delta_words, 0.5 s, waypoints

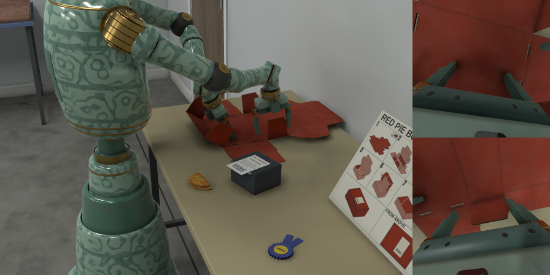R 223 805 1777, 9 100 3, 95 -10 28, 110. L 61 840 1842, 41 90 13, 29 0 -96, 109. Base. Camera 1638, -1 43 90, 100 2 0

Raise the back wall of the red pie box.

R left 60 up 44 near 20 tipnear 1 tipleft 3 L down 14 tipaway 1 tipleft 1 open 1
